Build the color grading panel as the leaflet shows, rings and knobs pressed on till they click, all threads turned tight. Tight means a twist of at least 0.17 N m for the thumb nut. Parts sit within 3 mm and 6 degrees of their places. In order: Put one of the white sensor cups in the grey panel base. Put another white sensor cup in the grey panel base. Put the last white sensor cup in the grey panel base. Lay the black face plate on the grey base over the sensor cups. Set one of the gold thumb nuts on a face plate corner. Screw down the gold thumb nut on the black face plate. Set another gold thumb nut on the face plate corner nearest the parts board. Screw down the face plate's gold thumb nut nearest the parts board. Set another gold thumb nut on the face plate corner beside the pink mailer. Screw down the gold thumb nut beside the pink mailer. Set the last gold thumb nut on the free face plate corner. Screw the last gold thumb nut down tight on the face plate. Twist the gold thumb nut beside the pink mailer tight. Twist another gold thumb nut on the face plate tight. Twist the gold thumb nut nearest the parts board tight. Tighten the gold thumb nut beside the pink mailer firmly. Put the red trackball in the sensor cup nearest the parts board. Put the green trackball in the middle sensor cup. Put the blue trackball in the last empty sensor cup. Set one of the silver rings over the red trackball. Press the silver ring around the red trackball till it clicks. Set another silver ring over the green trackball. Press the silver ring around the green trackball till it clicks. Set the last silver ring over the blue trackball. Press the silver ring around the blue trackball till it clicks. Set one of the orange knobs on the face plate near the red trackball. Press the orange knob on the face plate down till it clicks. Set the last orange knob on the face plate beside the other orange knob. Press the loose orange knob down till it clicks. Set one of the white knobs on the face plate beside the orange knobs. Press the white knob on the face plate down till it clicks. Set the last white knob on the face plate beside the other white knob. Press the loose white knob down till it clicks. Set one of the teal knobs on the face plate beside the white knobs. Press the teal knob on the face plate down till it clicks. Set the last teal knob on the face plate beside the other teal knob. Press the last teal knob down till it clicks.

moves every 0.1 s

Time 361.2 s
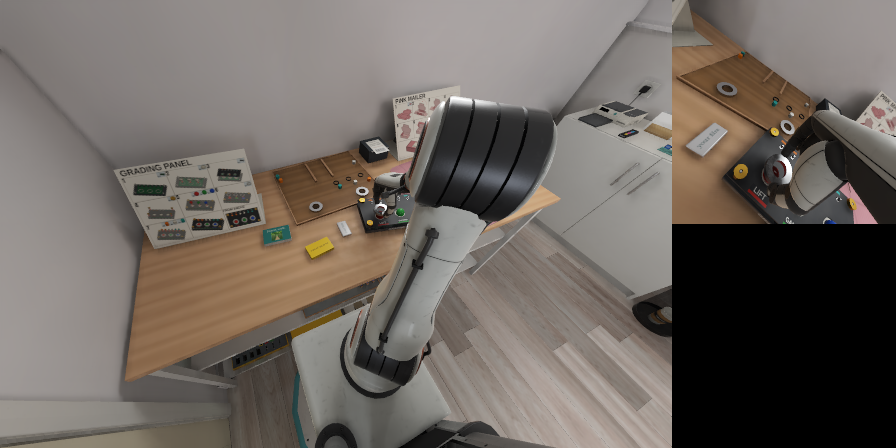C552 R546662400500600501465499594032t521530676i521604678m509563594r486559584l469558576e533534295

R500508499
R500513499t499505499
R500514500
R500511500
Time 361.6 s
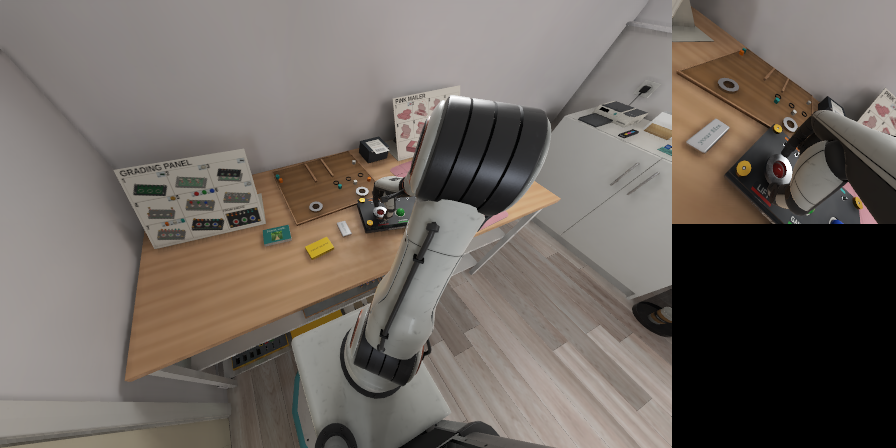C552 R546667400500600501465499594032t520530676i521604678m509563594r486559584l469558576e534535298

R500506500t500504500i501496500
R500502499t500501500i500499500
Rt501500500i500501500
Rt501499500i500502500
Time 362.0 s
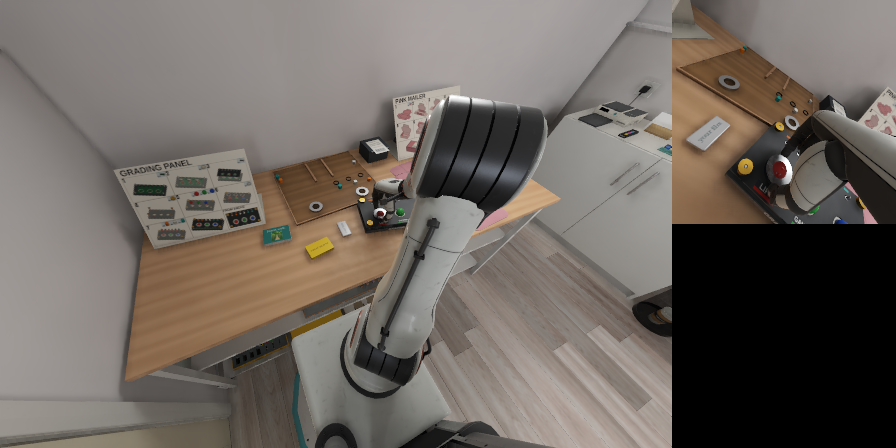C552 R546669400500600501465499594033t520529677i521604678m509563594r486559584l469558576e535536299

Rt500498500i500502500
Rt500498500i500503500
Rt500497500
hold
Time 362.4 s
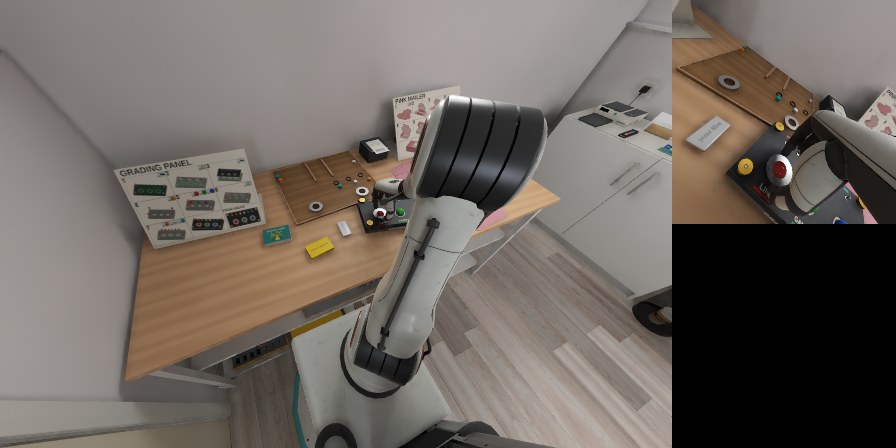C552 R546669400500600501465499594037t521527677i521607678m509563594r486559584l469558576e535536299

hold
Rm500499503r500499502l500499502
Rm500499506r500498504l501498505
Rm500499508r500497505l501498505
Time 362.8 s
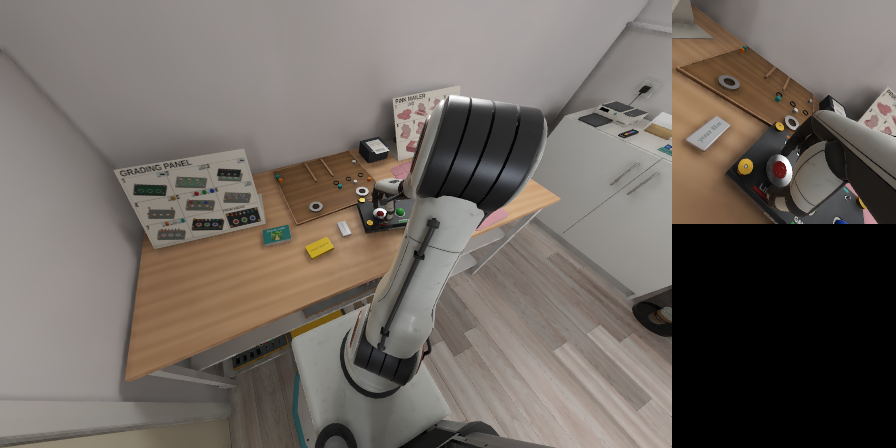C552 R546669400500600501465499594038t521525677i521608678m509562598r486558587l469557578e535536299

Rm500500506r500498504l501499505
Rm500500504r500500503
Rt501499500r500500502l500500503
Rm500500502r500501502
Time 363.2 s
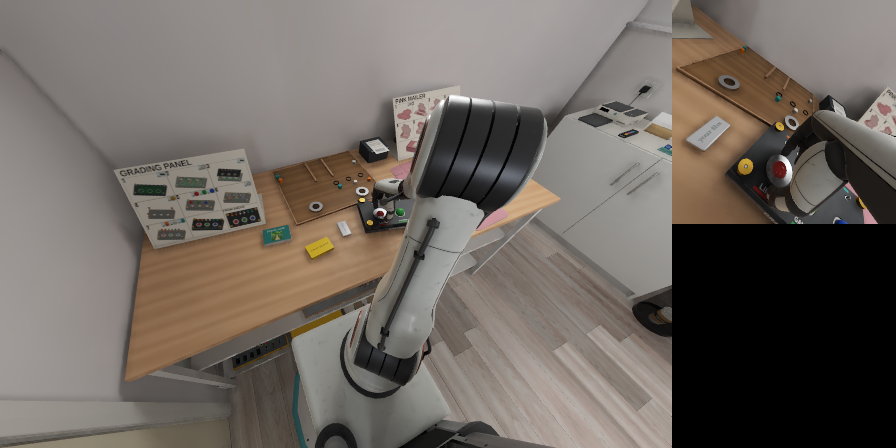C552 R546669400500600501465499594038t521525677i521608678m509562604r486556591l470556583e535536299

Rm500500501r500501502
Rr500501502
Rl501500500
R500498500
R500495500
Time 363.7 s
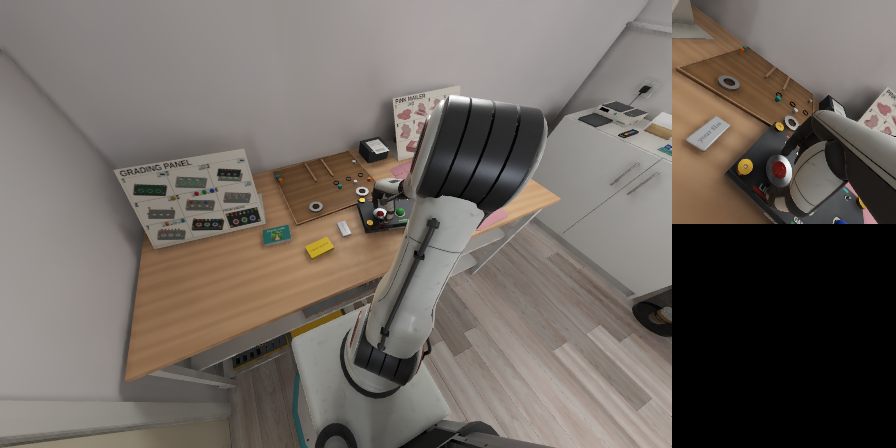C552 R546669400500600501465499594039t522525677i521608678m509562605r486557594l470556585e535536299

R500492500t500506500i500494500
R499492499t500512500i500489500
R499495499t500506499i500495499r500500499
Rt501518496i502482496m500500497r500501497l500500497
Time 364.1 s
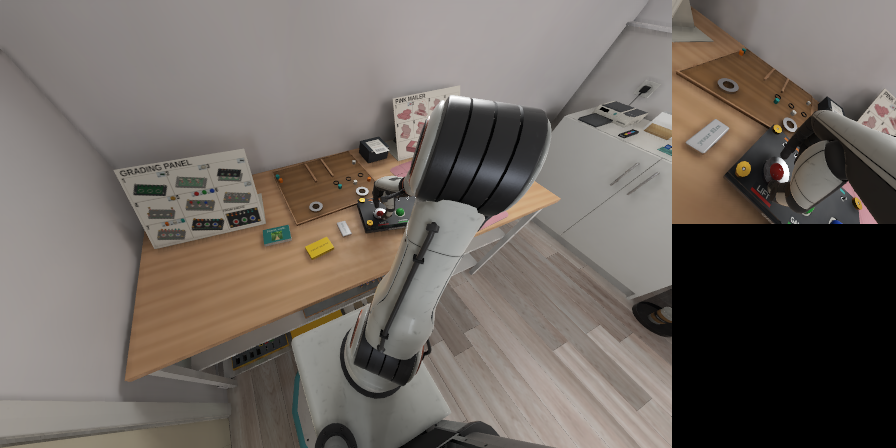C552 R546666400500600501465499594025t522534676i522599677m509562605r486557593l470556584e534535297

Rt500502500i500496500m500500501r500500501l500499500
R500501500t499499501m500500501r500500501l500500501
R500502500t500503500i500496500m500500501r500500501l500500501
R500503500t502521495i503478494m500500496r500500496l501501497
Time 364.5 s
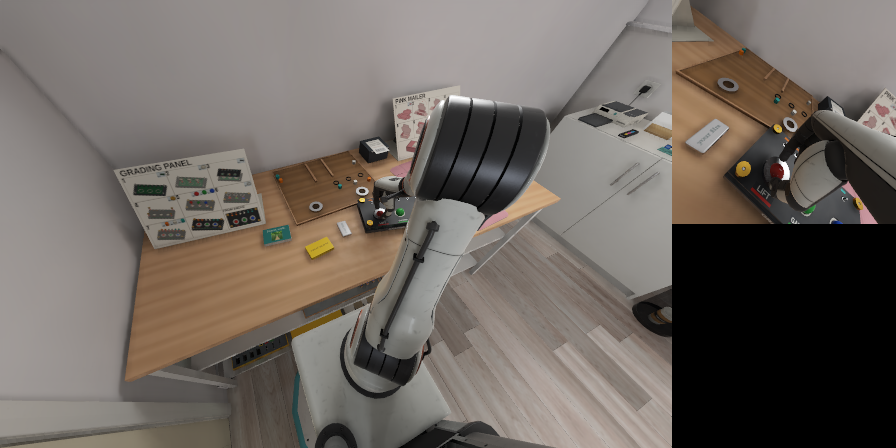C552 R546667400500600501465499594017t522539676i522593677m509561605r486557593l470556584e534535298

R499503499t500502500i500498500m500501500r499500500l501500500
R499503499t500497501i499504501r500500502
R499505499t500497501i499505501m500500503
R499507499t500496501i498505501l500500501
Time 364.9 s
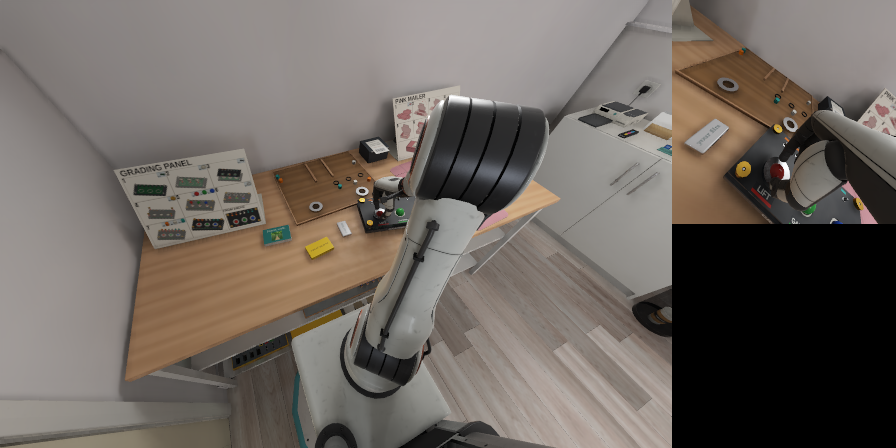C552 R546667400500600501466499594017t521539676i522593678m509562605r486557594l470555584e534535298

R499509499i498506501
R500512499t500496501i498507501
R500515499i498508501
R500517498t500496501i498509501
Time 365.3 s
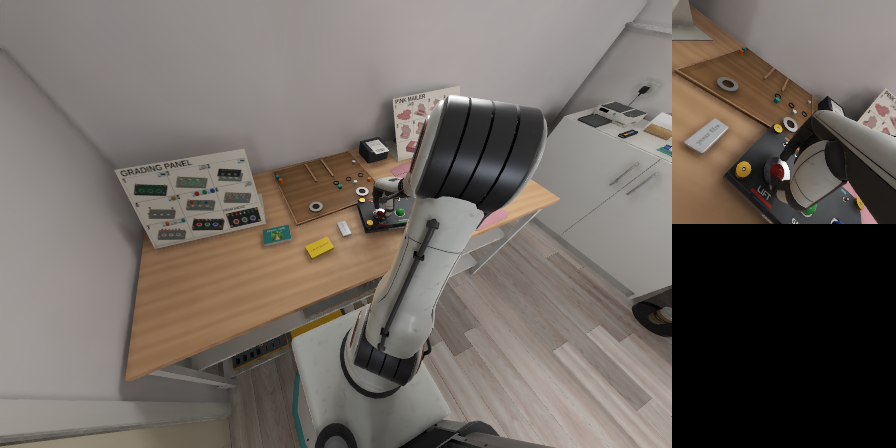C552 R546667401500600501466499594019t521538676i521595678m509562606r486557594l470555585e535536299

R499518498
R499517498500499500500t500496501i500498500
R499517498t501505500i502489498m500500498r500500498l500500498
Rt501514497i503479495m500499495r500500496l501500496
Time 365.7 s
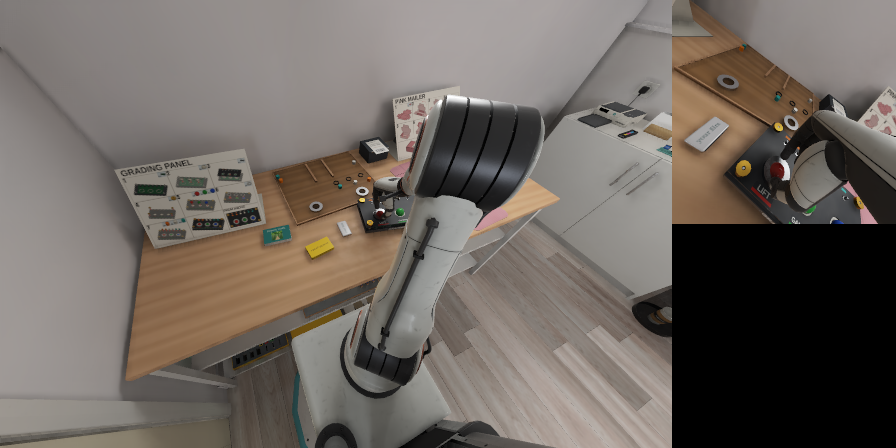C552 R546668401501600499466501594020t522539675i521598678m509562604r486557593l470555584e535536300

Rt502525494i505471492r500500496
R498509499501499501500t501512497i502486497m500500499r500500499l501500500
R498496499500500500500t499500500i499506502m500500503r500500503l500500502
R491484501500498500500i499506501
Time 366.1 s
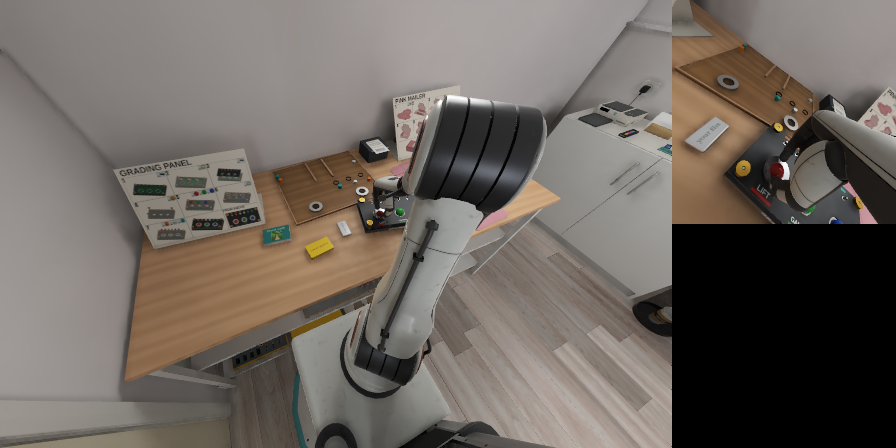C552 R546666400502600499466502594017t522540675i522595678m509561603r486557592l470555583e534535298

R480475505501495500500t500498500i499507501m500501503l499500502
R469477508501491500500t500490501i500509500l500500501
R459483511500487500500t500484501i500512500
R454490512500485501500
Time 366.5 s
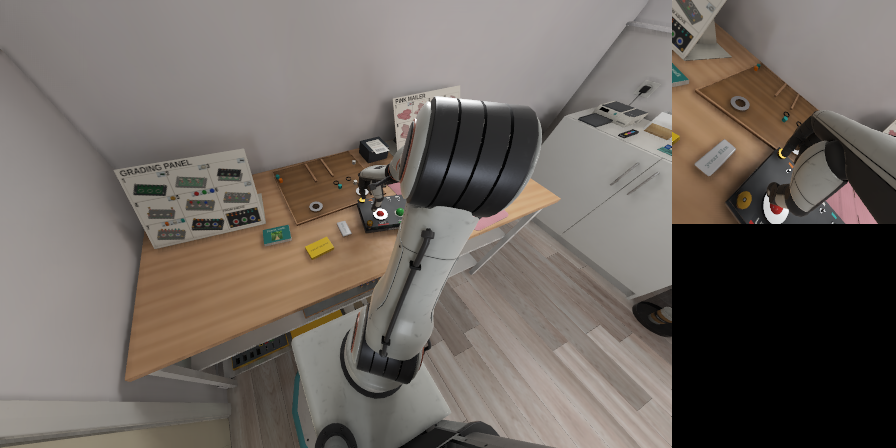C552 R531657405502600500451501587037t522527676i521608678m509562605r486557593l470555584e531534295

R452495512501485501500m499500500
R451498512501485501500
R450499513500484502500
R451500513500484502500
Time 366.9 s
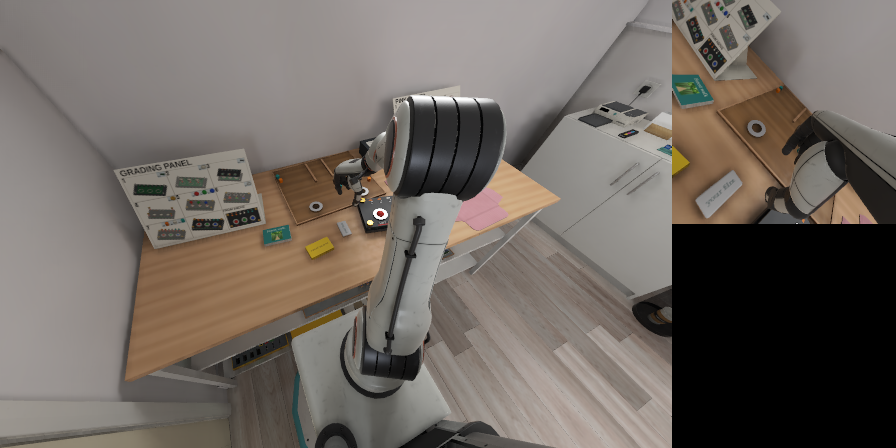C552 R510657410502600500432501574042t522523676i521611678m508562605r486557593l470555584e528536302

R451502513501484502500
R451504513501484502500
R453507512500485502500
R457512511500485502500
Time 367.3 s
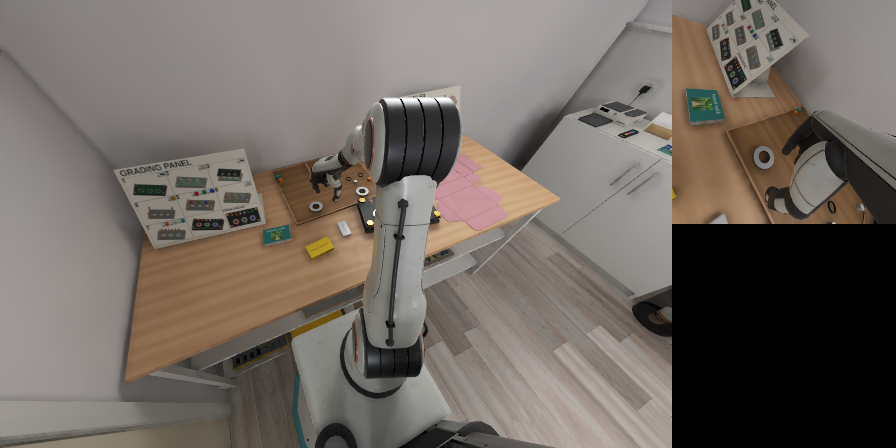C552 R489659416501600500417501556042t522523676i521611678m508562605r486557593l470555584e523541312

R464519509501485502500
R477521506501487502500
R489517503501489502500
R497510500501493502500
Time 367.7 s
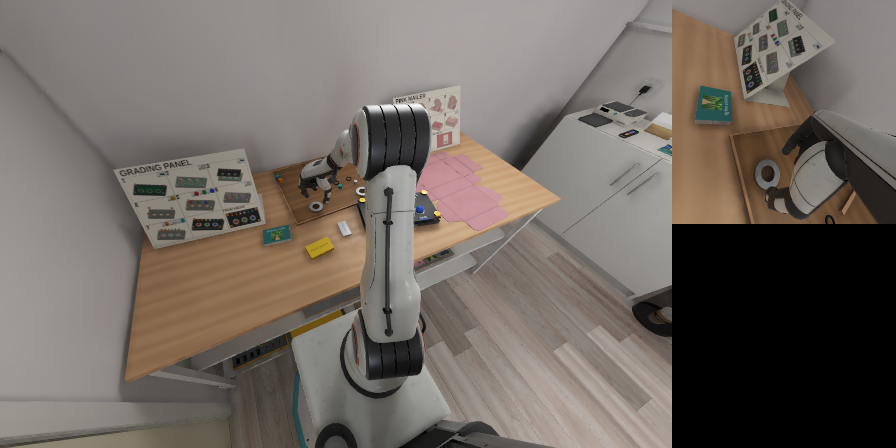C552 R480667418500600501408500539042t522523676i521611678m508562605r486557593l470555584e520547323

hold
R501501499
hold
hold
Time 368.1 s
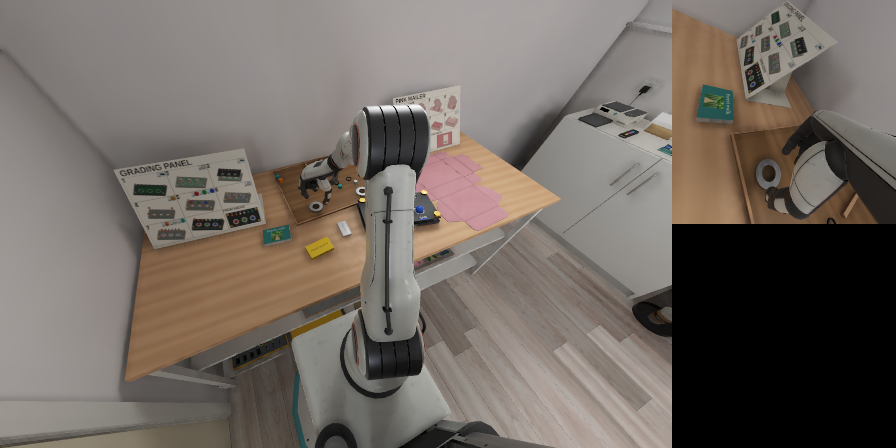C552 R480668418499600501408499538042t522523676i521611678m508562605r486557593l470555584e520548324

hold
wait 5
R500504498
R499509496
R499514495499500500500
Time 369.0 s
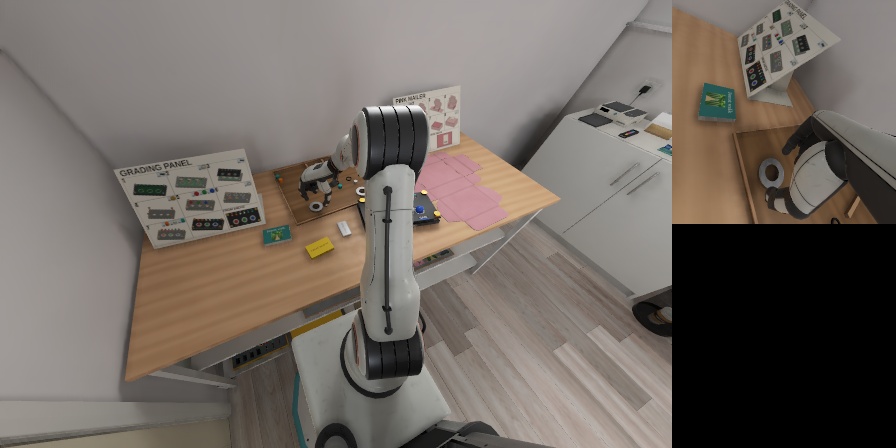C552 R479670417499600501408499538042t522523676i521611678m508562605r486557593l470555584e520548324

R499516497
R500515498
R500510499
R501505499
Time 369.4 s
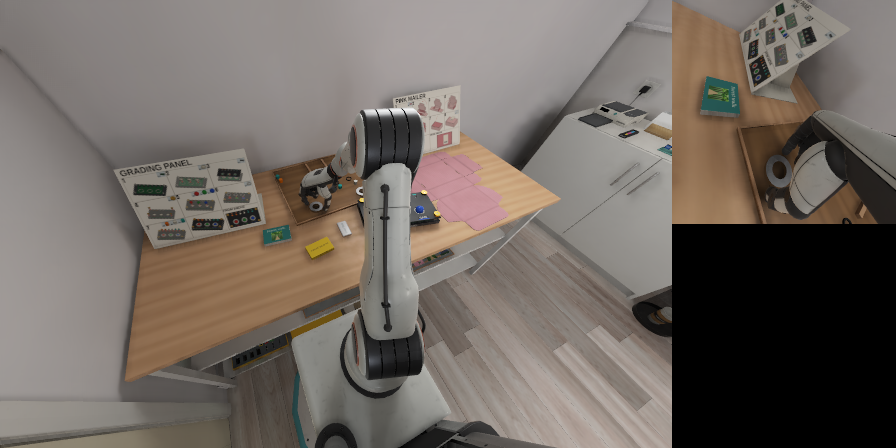C552 R479676417499600500408499538042t522523676i521611678m508562605r486557593l470555584e520550327

hold
hold
R500500499
Rt500507501i500494500
Rt500512501i500489500
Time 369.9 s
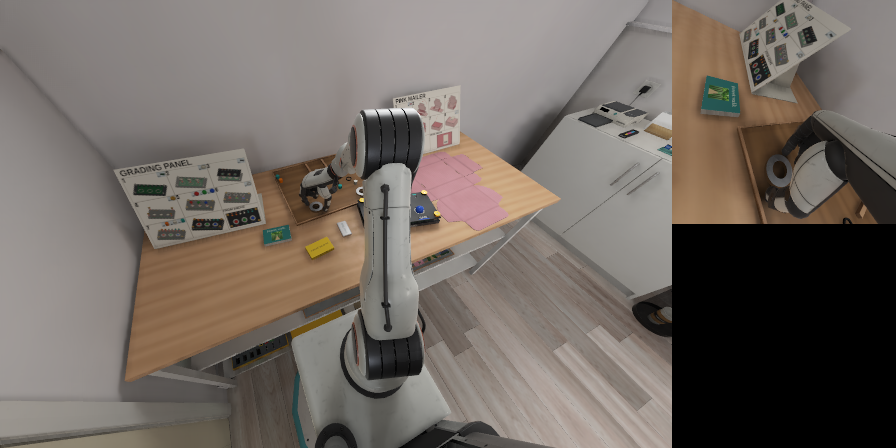C552 R479676417499600500408499538038t521525677i521607678m508562605r486557593l470555584e520550327

Rt500513500i500488500
Rt500503499i500498499
Rt500505499i500496499m500500498r500500498l501500498
Rm500500495r500500496l501501496
Ri500495499r500500496
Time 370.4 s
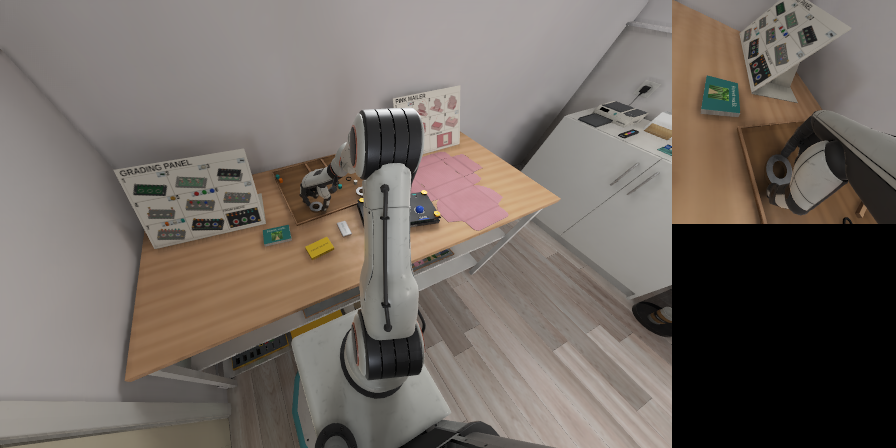C552 R479676417499600500408500538032t521529677i521603678m509562603r486557591l470556582e520550327

Rt500506499m500500495r500500496l500501496
Ri501495499m500500496r500500496l500501497
Rm500500496r499501496l500501497
Rm500501497l500501498
